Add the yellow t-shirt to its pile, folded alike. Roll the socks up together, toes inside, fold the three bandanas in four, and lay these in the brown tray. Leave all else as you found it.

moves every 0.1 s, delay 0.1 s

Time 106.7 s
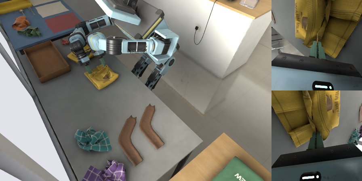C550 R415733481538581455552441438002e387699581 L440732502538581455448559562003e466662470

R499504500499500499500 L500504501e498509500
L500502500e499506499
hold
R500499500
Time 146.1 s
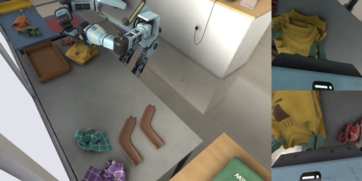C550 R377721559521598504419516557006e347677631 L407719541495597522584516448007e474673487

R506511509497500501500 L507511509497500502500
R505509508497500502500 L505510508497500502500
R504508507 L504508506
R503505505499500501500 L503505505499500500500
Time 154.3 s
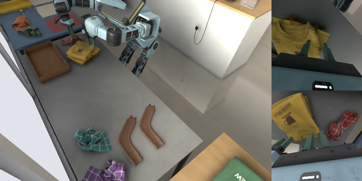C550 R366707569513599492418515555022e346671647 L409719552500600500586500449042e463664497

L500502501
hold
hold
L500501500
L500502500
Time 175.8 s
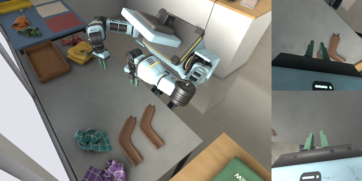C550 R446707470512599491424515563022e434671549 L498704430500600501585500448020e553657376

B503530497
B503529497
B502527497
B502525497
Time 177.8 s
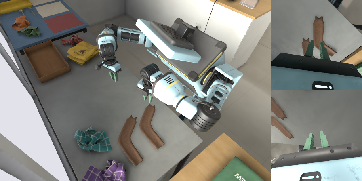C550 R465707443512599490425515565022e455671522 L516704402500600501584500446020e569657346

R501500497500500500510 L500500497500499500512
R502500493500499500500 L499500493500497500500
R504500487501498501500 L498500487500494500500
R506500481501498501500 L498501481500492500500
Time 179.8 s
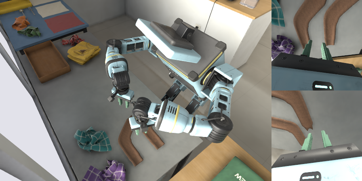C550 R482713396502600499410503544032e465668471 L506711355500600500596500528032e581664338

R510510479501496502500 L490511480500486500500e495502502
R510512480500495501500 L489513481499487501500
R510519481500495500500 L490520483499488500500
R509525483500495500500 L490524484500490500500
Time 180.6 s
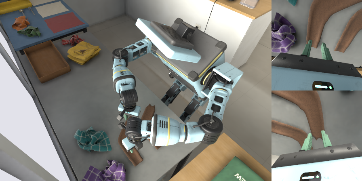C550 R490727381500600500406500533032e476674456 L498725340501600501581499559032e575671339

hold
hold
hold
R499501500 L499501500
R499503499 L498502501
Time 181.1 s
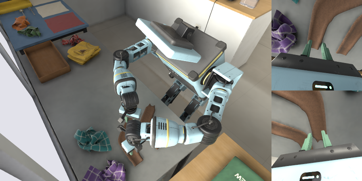C550 R491729380500600500405500532032e476676455 L497728339500600500579500561032e575672339

R498505498 L496505502
R497507497 L495507502
R497510497500499500500 L494510502
R497512498 L495512502
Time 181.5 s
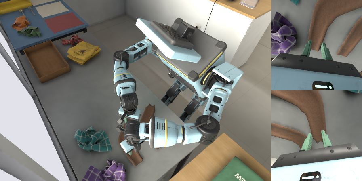C550 R490731379500600500405500532032e477677455 L496730339500600500579500561032e573673340

R498513499 L497513502e495502502
R499513499e500504500 L498513501
R500512499 L499511500500500500500
R500508499 L500509500
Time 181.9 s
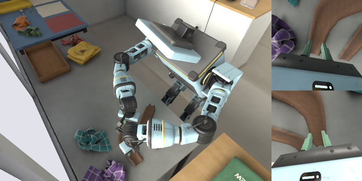C550 R489737379500600500405500531032e477680454 L494735340500600500579500561032e571675341

R500507500 L500507500
R500504500 L500504500
L500502500
hold
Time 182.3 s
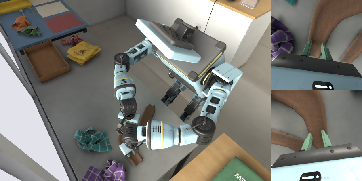C550 R489740378500600500405500531032e477681454 L494738340500600500579500561032e571676341

hold
hold
R500501500
R500502500 L500502500
R500503500 L500503500
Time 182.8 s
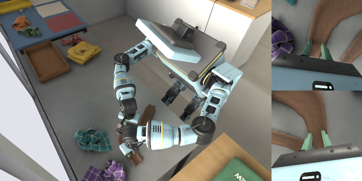C550 R489740378500600500405500531032e477681454 L494738340500600500579500561032e571677341

R500503500 L500503500
R500503500 L500503500
R500503500 L500503500
R500503500 L500503500
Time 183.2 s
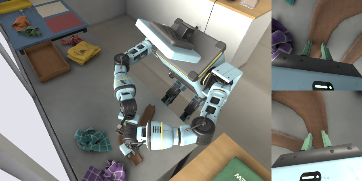C550 R489741378500600500405500531032e477682454 L494740340500600500579500561032e571677341

R500503500 L500503500
hold
R500504500 L500503500
R500503500500500500496 L500503500500500500496
hold
R500503500500500500496 L500504500501500499497
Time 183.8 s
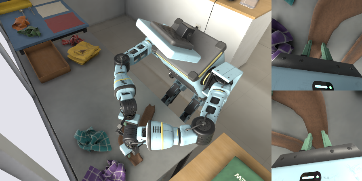C550 R489741378500600500405500531030e477682454 L494740340500600500579501561028e571678341

L500503500
L500503500500500500500
hold
hold
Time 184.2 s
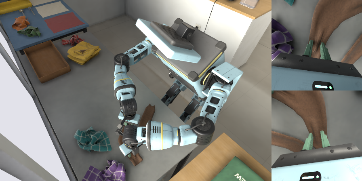C550 R489741378500600499405500531026e477682454 L494740340500600500579500561026e571678341

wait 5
R500504501 L500504500
hold
R499503500501500500500
L500503500
hold
hold
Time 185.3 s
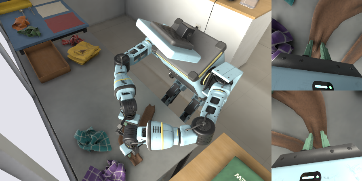C550 R489741378500600500405500531026e477682454 L494740340500600500579500561026e571678341

hold
L500504500
hold
hold
L500503500
hold
hold
L500504500
hold
hold
L500503500
hold
hold
L500504500
hold
hold
hold
L500503500
hold
hold
L500504500
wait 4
L500503500
hold
hold
L500504500
hold
hold
hold
R499504500500500500496 L500503500500500499496
hold
R499503501500500500496 L500504500500500500496
L501504500500500500497
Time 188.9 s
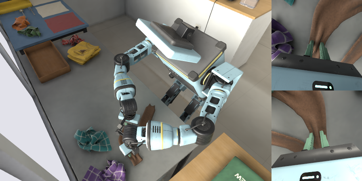C550 R489741378500600499405500531020e477682454 L494740340500600500579500561021e571678341

R500503500501500500497
hold
R500504500500500500496 L500503500501500500496
hold
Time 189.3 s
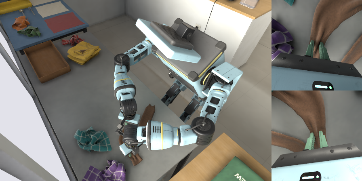C550 R489741378500600500405500531013e477682454 L494740340500600500579500561015e571678341

R499503501501500500497 L500504499500500499497
L501504499500500499500
hold
R500503500500500500500
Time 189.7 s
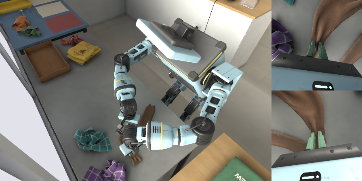C550 R489741378500600500405500531011e477682454 L494740340500600500579500561012e571678341

R500504500500500500497 L500504500500500500497
hold
R500503500500500500497 L501504500500500499497
hold
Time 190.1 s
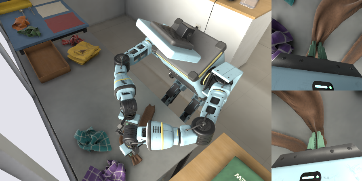C550 R489741378500600500405500531003e477682454 L494740340500600500579500561004e571678341

L501503500500500500497
hold
L500504499
R499504501501500500506
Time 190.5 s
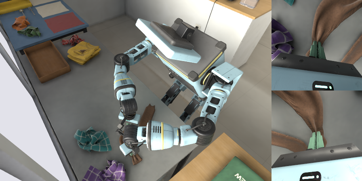C550 R489741378500600499405500531003e477682454 L494740340499600500579501561003e571678340

hold
L501504500500500499506
hold
hold
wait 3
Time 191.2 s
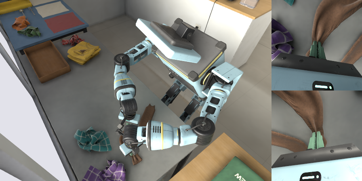C550 R489741378500600500405500531003e477682454 L494740340500600500579500561003e571678341

hold
hold
R499502500 L500502499
R499499500 L500500499
R500495500 L500495500
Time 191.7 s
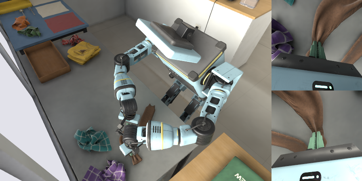C550 R489741378500600500405500531003e477682454 L494740340500600500579500561003e571678341

R500490500 L500489500501500500500
R500485501 L500485500
R500483501500501500500 L501483499
R502483501 L502483500
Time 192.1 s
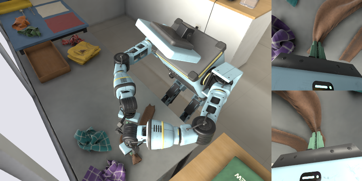C550 R489736379500600500405500531003e477680454 L494735340500600501579499561003e571676341

R503483502 L503483502
R507484505 L507484505
R511485508 L511485508
R513489510e496490506 L513489510e511490494
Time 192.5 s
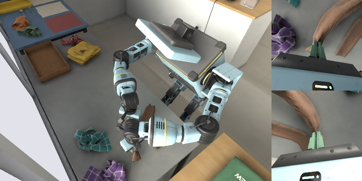C550 R491729380500600500405500532003e477677455 L496728341500600500579500561003e573673340

R514493511 L514492510
R514498511 L514496510
R515500511 L515500511
R515500511 L515500511
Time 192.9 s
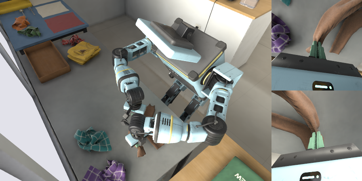C550 R497727385500600500405500532003e475674458 L502725346500600500579500561003e579670337

R516500512 L516500511
R516501513 L516500512
R516501513 L516500512
R516501512 L516500512e511496496
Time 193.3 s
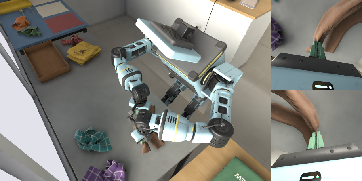C550 R504727390500600500405500532003e473674460 L509725351500600500579500561003e584670335

R516500511 L516500512
R515500511 L516500511
R515501511 L515501511
R514503511 L514502511
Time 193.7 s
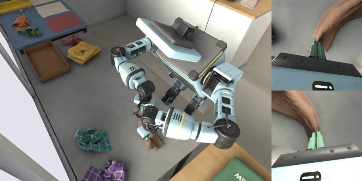C550 R511727395500600500405500532003e472674461 L516725356500600500579500561003e589669333

R514506511 L514505510
R513511510 L513511510
R512514508e500504499 L512515509
R508516505 L508516506e505504498
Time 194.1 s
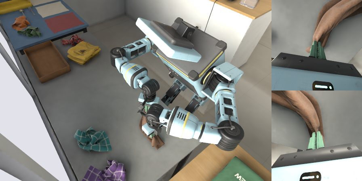C550 R517730400500600500405500532003e472676461 L522728361500600501579500561003e593670332

R504516503 L504516502
R501514501 L501514500
R500513500 L501513500
R499508500 L500509500
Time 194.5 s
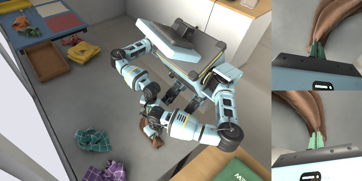C550 R519736401500600500405500532003e471678461 L524735362500600501579499561003e594673332

R500505500 L500505500
R500503500 L500502500
L500501500
R500500500
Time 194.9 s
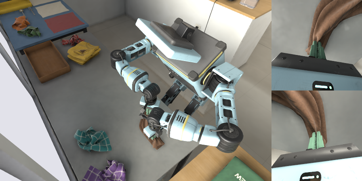C550 R519739401500600500405500532003e471680461 L524737362500600501579499561003e594674331

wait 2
R501501501 L501501500
R502502502 L503502500
R503503503 L504503500499500500500
R503503503 L503503500
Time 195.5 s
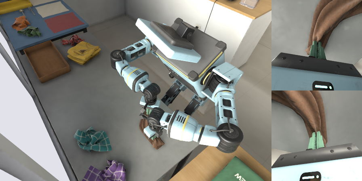C550 R519739401500600500405500532003e471680461 L524737362500600501579499561003e595674331

hold
hold
hold
R500500500500499500533 L500500500500500500533
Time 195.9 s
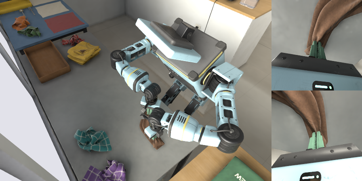C550 R520740402500600500405500532003e471681461 L525738362500600500579500561003e595675331

hold
hold
hold
hold
